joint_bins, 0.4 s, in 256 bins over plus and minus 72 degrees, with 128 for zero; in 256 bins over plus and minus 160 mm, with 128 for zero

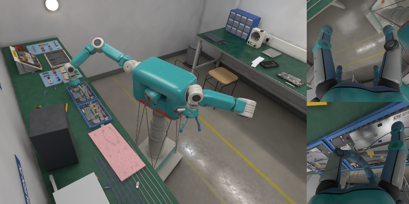R joints 29 107 -58 88 -56 64 -20, 312 -618 63, -1 21 -98, -100 -4 0, 0, tips 0 -4 111, 85 0 117, 0 6 111, -84 0 117. L joints 115 102 -74 130 -51 103 -33, 271 341 339, 0 0 -100, 0 -100 0, 126, tips 0 73 123, 73 0 123, 0 -73 123, -73 0 123. Torso joints 407. Base. Camera 1041 604 1181, -62 -41 -67, -60 80 7

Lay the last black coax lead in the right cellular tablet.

128 125 127 146 92 116 162 0 128 128 128 128 128 128 128 128 128 128 128 128 128 128 128 128 128 128 128 255 128 128 128 128 128 128 128 128 128 128 128 128 128 128 128 128
